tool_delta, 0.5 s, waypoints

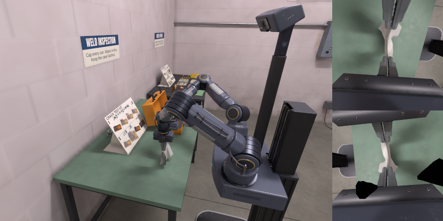R 20 658 1024, -10 93 -37, -97 -1 24, 2. L -1 661 938, 2 99 11, 97 1 -24, 2. Base. Camera 804, 1 40 92, 100 -2 0

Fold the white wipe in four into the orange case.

R522490454483500493501 L502510446518500503501 B500500500
